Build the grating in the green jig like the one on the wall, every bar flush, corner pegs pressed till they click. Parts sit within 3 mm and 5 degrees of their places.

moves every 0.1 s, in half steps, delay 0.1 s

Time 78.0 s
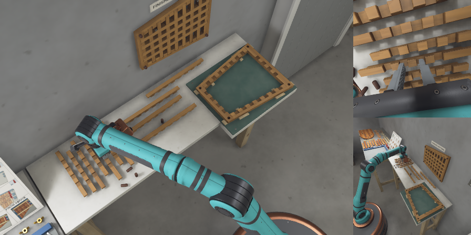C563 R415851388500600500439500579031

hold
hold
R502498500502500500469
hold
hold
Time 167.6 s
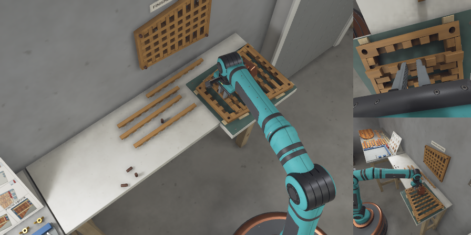C563 R543843456498600502439497579020

hold
R497496495
hold
R497498495
hold
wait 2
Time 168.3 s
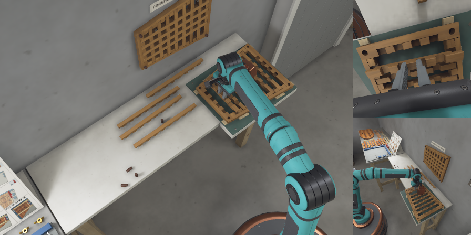C563 R543843456498600502439497579020

R500504498
R501512496
R501518496
R501518496502500500500
R501512496
R501508496
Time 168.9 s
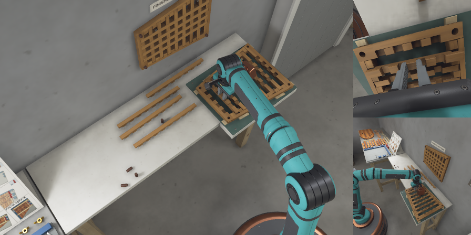C563 R543846456498600502439497579020

R501506496498500500500
R501506496496500497500
R500508498
R498508498496500497500
R498508498
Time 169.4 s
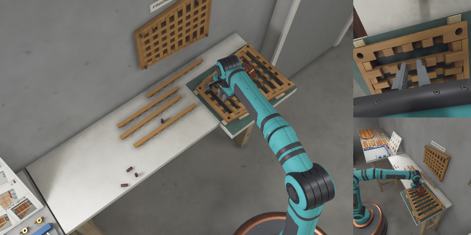C563 R543848455499600501439499579020

R500506498
hold
hold
hold
R498498498500500500510
R498498498500500500508
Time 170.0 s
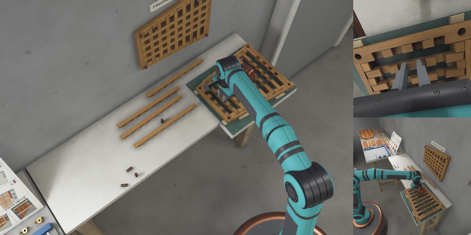C563 R543850455500600500439500579020

hold
hold
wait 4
R501488496
R501470496
R496450497
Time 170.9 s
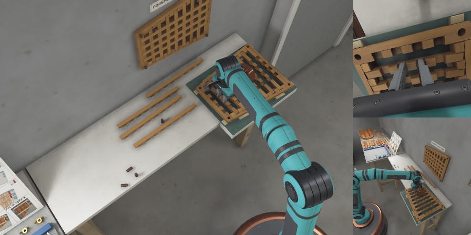C563 R543849455500600500439500579028

R487430496
R461426493500500500503
R425434486
R395452483
R373470481
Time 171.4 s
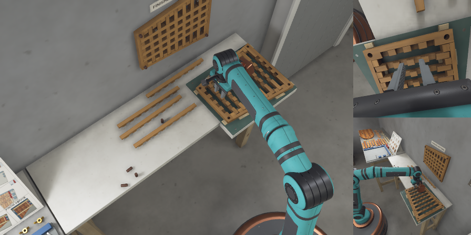C563 R536837454500600500439500579031

R366484478
R364492477
R362496477
R362496477
R362498479
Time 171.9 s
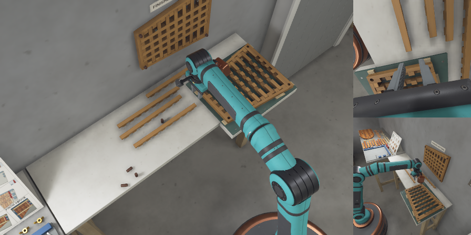C563 R509834450500600500439500579031

R362498479
R362498479
R362498477
R364500477
R370506479
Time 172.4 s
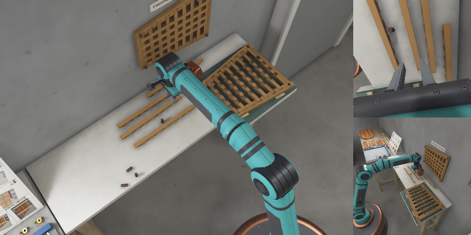C563 R480834446500600500439500579031

R382512481
R399522484
R425528488
R453534491
R476530496
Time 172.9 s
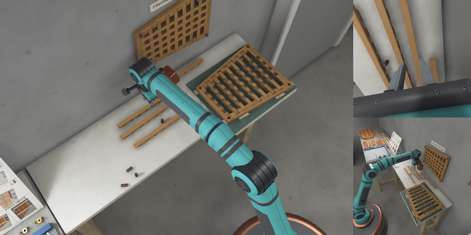C563 R459838443500600500439500579031

R491518496
hold
hold
hold
hold
hold
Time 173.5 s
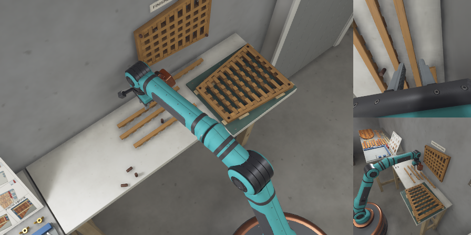C563 R457842443500600500439500579031

R502498498
R504498499
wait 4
R500512500
R500528500
R500544500
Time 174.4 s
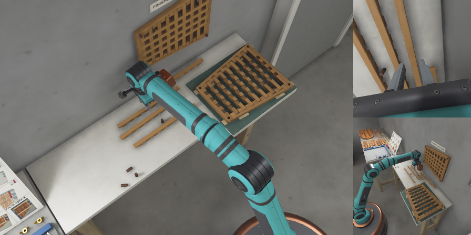C563 R457843443500600500439500579031

R500550500
R502546498
R502536498
R502522498
hold
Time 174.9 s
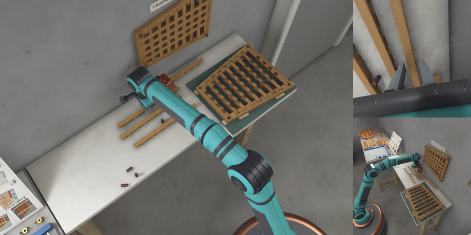C563 R457852443500600500439500579031

hold
R500498498500502500469
hold
hold
hold
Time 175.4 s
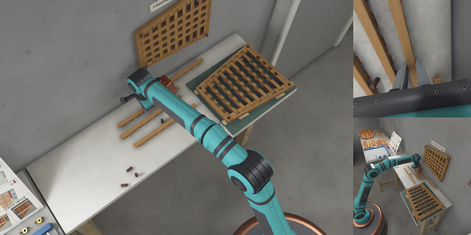C563 R457853443500600500440500580017

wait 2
R502478500
R504456501
R510428502502500500500
R523414506
R553414520504498501500
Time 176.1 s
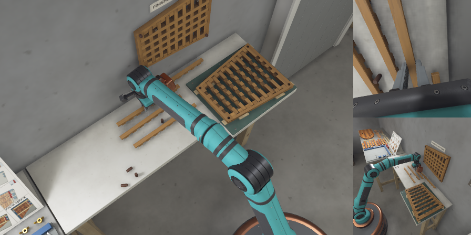C563 R457846443500600500440500580017

R587426534504498503500
R616448545
R631468550504500503500
R637484553504500503500
R639492553
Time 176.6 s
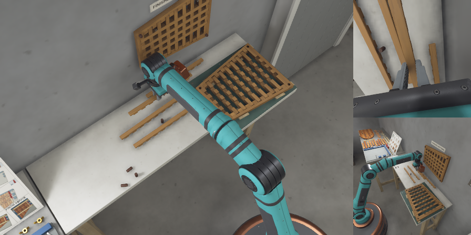C563 R476835451498600502439497579017

R641494554504500501500
R641496554506500501500
R639496553506500501500
R639498553506500501500
R639496553506500503500
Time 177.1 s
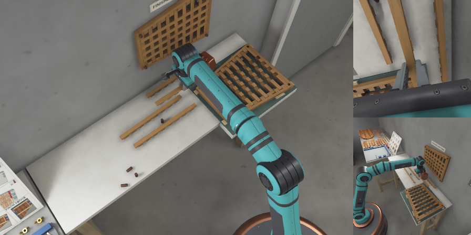C563 R505834463496600505439494579017

R641496554
R641496554504500503500
R639498553504500501500
R635504551506500501500
R630510548
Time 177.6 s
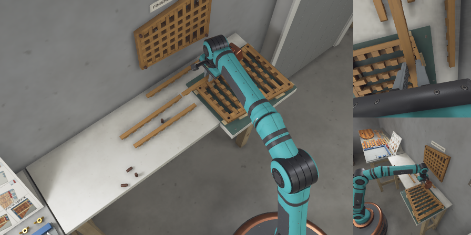C563 R533834475494600507439491579017

R613524541504500501500
R591534535504500501500
R559542521
R535542510
R514530502
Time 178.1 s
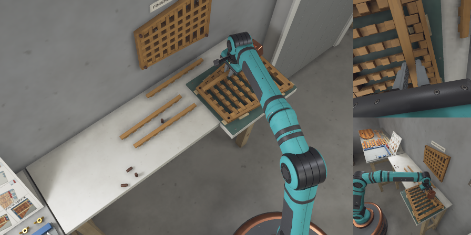C563 R552841483493599509439488578017

hold
hold
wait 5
R499496496
hold
hold
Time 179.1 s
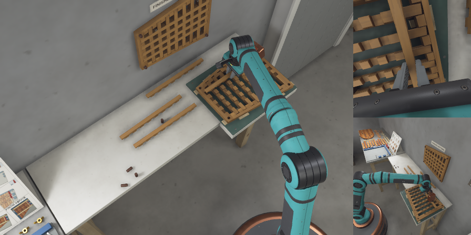C563 R553844483493599510439488578017

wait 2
R500502498504500503500
R500510498507500505500
R500516498509500506500
R500516498507500505500
R500516498
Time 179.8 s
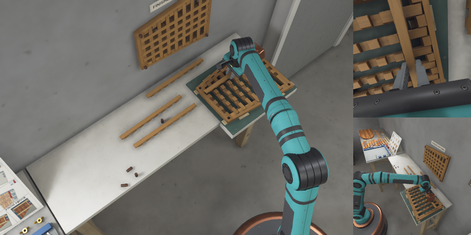C563 R553846483491599513439484578017

R500512498
R503508496500500500500
R503504494496500497500
R503502492490500490500
R501502494480500484500
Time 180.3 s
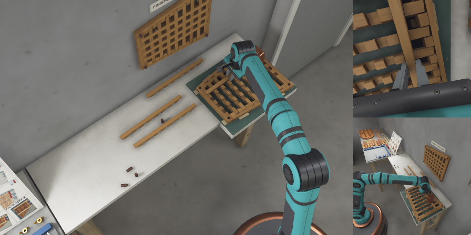C563 R554849483490599513439484578017

R500506498479500484500
R500508498480500484500
R500508498
R500506498
hold
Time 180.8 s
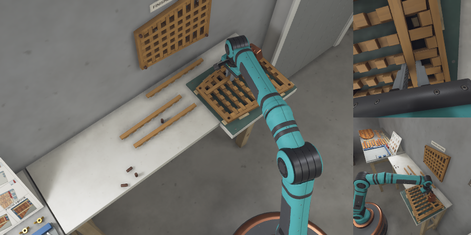C563 R554851482500600501439499579017

hold
hold
hold
R498500498500500500510
R498500498500500500508
hold
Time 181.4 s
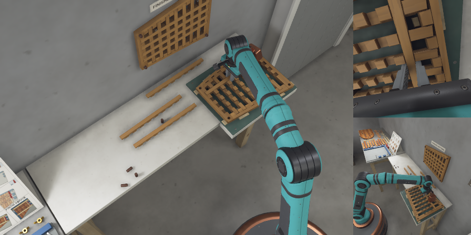C563 R554851482500600500439500579027

R500496498
hold
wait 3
R500486498
R500468498
R495444495
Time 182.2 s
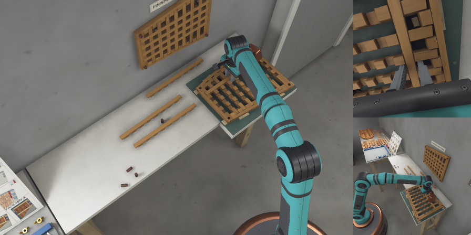C563 R554851483500600500439500579025

R484424487
R460420474500500500505
R427426456
R399446441
R380466432500498500500
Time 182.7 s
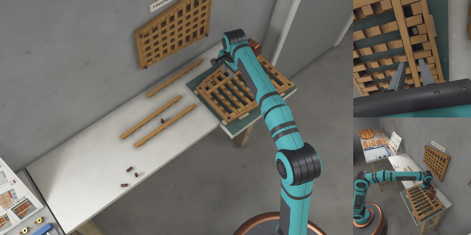C563 R546837479500600500439500579030

R373482428
R371492426
R369496426
R370496424
R370498424
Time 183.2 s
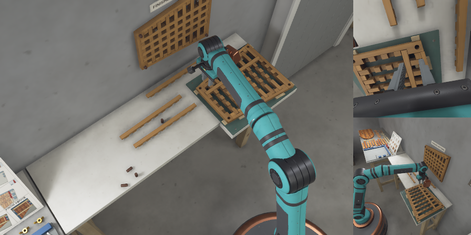C563 R521834464500600500438500579030

R369498426
R369498426
R369496426500498502500
R369496426
R369498426
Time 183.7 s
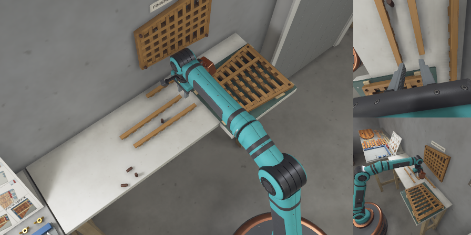C563 R494834449500600500438500578030

R371500426
R373504426
R382510432
R399520441500498500500
R423530456
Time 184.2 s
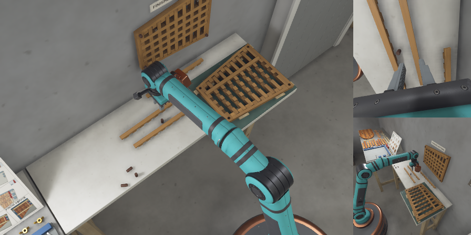C563 R468835435500600500438500578030

R450536471
R477530484500500502500
R491520492
hold
hold
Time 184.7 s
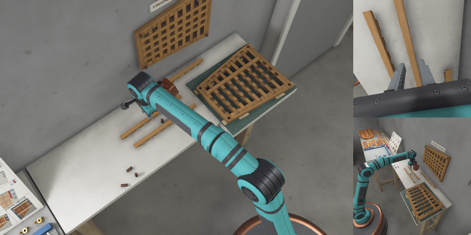C563 R460842430500600500437500578030

hold
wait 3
R504498501
hold
hold
hold
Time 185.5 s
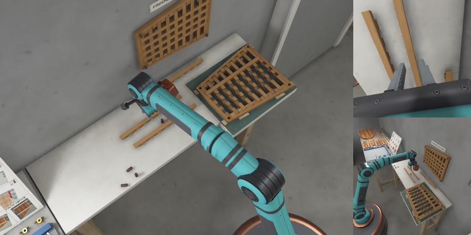C563 R460842430500600500437500578030

hold
R500512498
R500528498
R500544498
R500550498
R502546498
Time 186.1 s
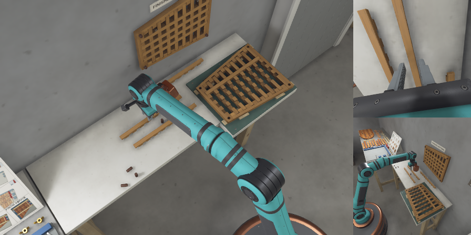C563 R460847430500600500437500578030

R502536498
R502522498
hold
hold
R500498498500500500470
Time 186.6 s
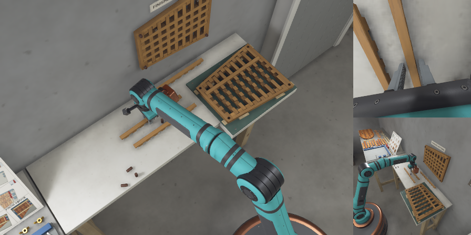C563 R460853430500600500437500578030

hold
hold
hold
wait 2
R502480500
R502460500
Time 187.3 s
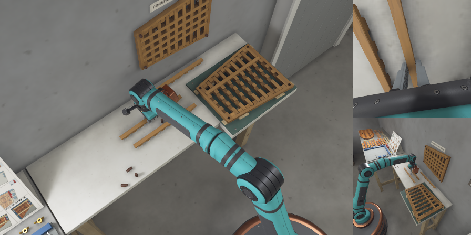C563 R460853430500600500437500578017

R508434501
R517416505502500500500
R545414518
R576422532504500503500
R604444543
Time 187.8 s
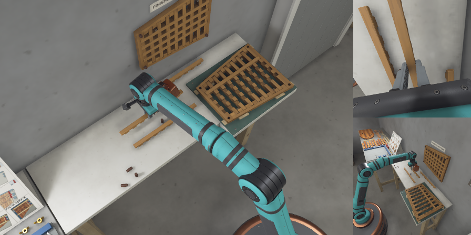C563 R464840432500600501437499578017

R621464550504502503500
R629482554504502503500
R630490556
R632494556504500503500
R632496556506500501500
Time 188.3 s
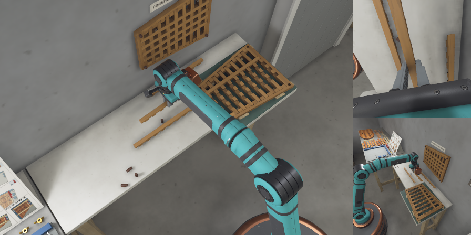C563 R488834443497600502438496578017

R632498556506502501500
R632496554506502501500
R632496554
R632498556504500501500
R630496556504500501500
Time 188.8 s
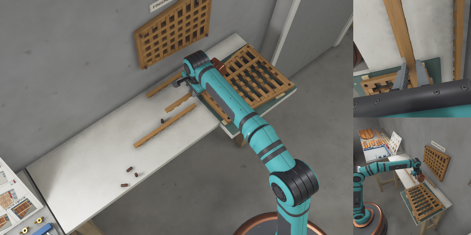C563 R515834455495600505438493578017

R630496554504502501500
R630496554504502503500
R630500554504502503500
R627506553504500501500
R619512550504500501500
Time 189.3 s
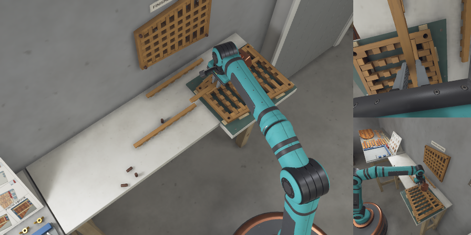C563 R541834467493600507439490579017

R602524543504500501500
R581536533504502501500
R553542522
R529540509
R514526502502500500500
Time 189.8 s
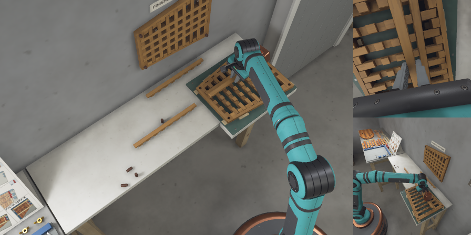C563 R558841475493599509439488579017

R504512499
hold
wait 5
R499496496
hold
hold
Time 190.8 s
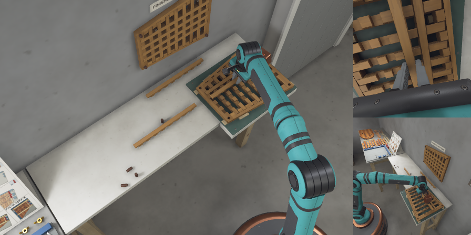C563 R559844475492599510439488579017

hold
hold
R498504498504500501500
R498512498508500503500
R499516496509500504500
R500516498508500503500
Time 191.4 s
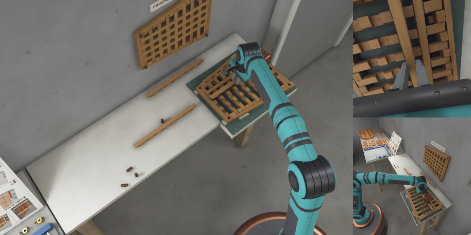C563 R559845475491599512439486578017

R501514496506500503500
R500512498
R501508496500500500500
R503504492496500497500
R503502492487500492500
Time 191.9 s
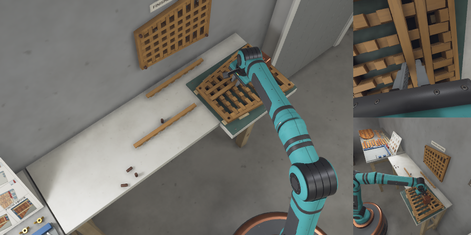C563 R559848475490598514440483578017

R503504494480500486500
R500506498477498484500
R500508498480500486500
R500508498488500490500
R500506498
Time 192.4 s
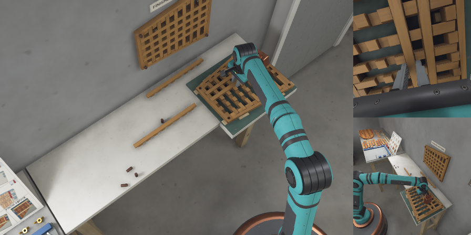C563 R560850474499600502439498579017

R500504498
hold
hold
R500502500500500500510
R500502500500500500508
hold
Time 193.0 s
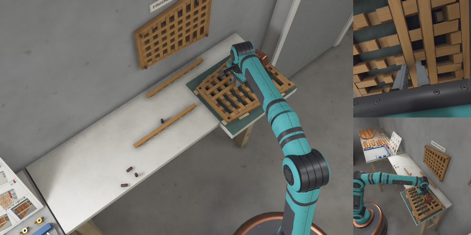C563 R560851474501600500439500579027

hold
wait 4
R499486496
R499468496
R492446497502500502500
R482424499504500503500
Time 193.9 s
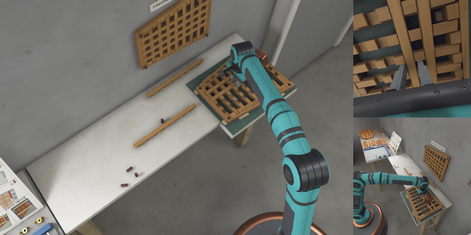C563 R560849474501600500439500579025

R455420500507500505505
R416426501511500508500
R384446501512498510500
R361466503514498511500
R353482504514498513500
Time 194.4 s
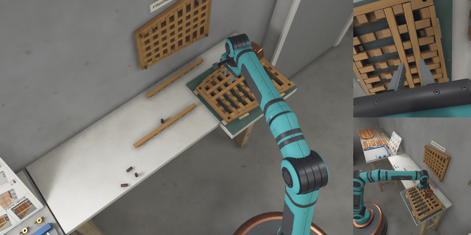C563 R546835475496600506439493579030

R351492504514500513500
R349496503514500513500
R349496505514500513500
R349498503514498513500
R353504506514498513500
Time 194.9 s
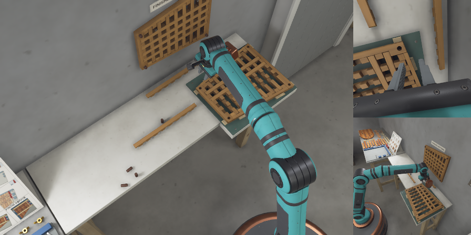C563 R515834476488598516439481577030

R365512506512500510500
R384522510510500510500
R411530510509500508500
R441536510507500507500
R468530506505500505500
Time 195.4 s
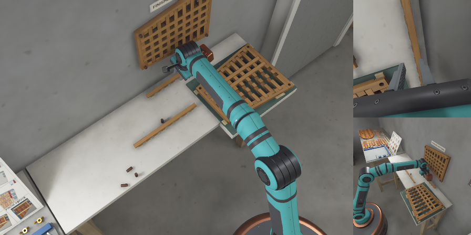C563 R491838478482596523440471575030

hold
hold
R498500500
hold
hold
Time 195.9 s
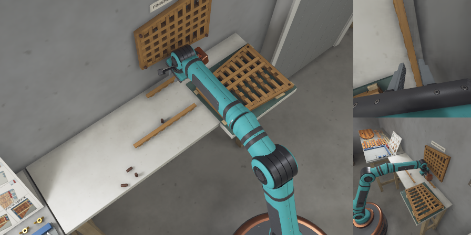C563 R488842479481595524441469575030

hold
R498510500
R495526503
R492542509
R492548511
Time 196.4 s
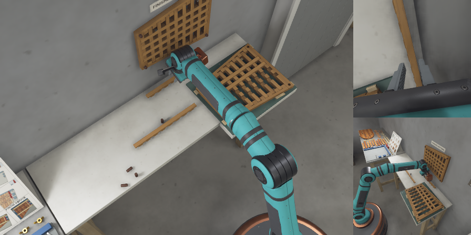C563 R488845480481595524441469575030

R492542511
R495534507
R495520503
hold
hold
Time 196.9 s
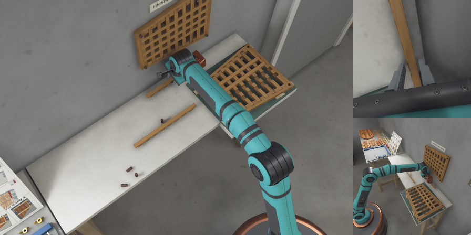C563 R486852482481595524441469575030

R500498498500500500470
hold
hold
hold
hold
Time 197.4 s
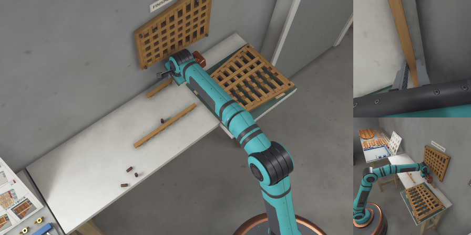C563 R486852482481595524441469575019

hold
R503482492
R508462487
R518436481
R531418475498500498500
R560418470497500495500
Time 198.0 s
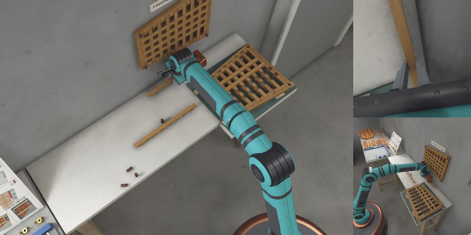C563 R488846480481595524441469575019

R589424467495500495500
R617444468493500495500
R635462472493500495500
R641482475493500495500
R645490475493502493500
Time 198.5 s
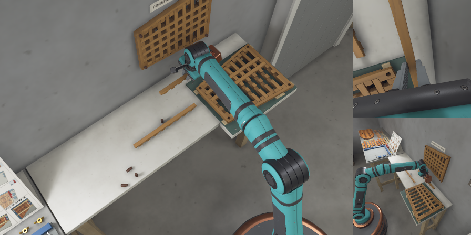C563 R508835475484597520440474576018

R647496476493502493500
R647498476491502492500
R647498476491500492500
R644498477491500492500
R642504477493500493500
